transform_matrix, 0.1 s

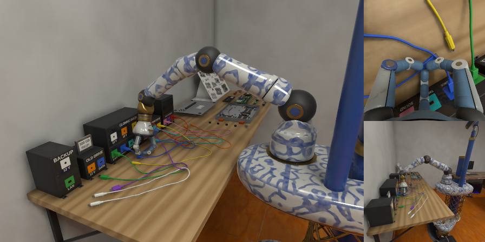R 639 92 5, -2 34 -94, 78 59 20, 9, tips 0 -12 132, 11 6 132, -11 7 133. Base. Camera 42 841 494, 43 -83 -34, -89 -45 -4
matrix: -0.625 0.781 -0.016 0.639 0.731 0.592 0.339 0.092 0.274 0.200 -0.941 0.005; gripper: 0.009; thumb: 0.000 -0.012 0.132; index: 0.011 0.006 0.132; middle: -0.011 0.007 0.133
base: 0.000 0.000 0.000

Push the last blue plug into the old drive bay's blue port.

matrix: -0.625 0.781 -0.016 0.639 0.732 0.592 0.338 0.091 0.273 0.199 -0.941 0.006; gripper: 0.000; thumb: 0.000 -0.007 0.130; index: 0.006 0.003 0.129; middle: -0.005 0.003 0.128
